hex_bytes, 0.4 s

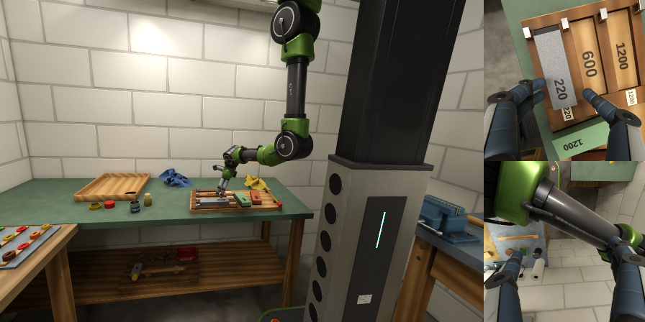R 685 -307 1000, 5 100 9, -28 -7 96, 126, tips 0 -75 146, 12 74 147, -12 74 147. L -81 429 1069, -29 96 3, 13 1 99, 55, tips 0 37 145, 12 -35 147, -12 -36 147. Base. Camera 1282, 1 23 97, 100 -6 0

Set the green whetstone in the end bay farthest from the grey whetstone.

8008008008008008000008008008008008008008008008006D48E873D6C086EB878ED800800800800800800800800800800800800
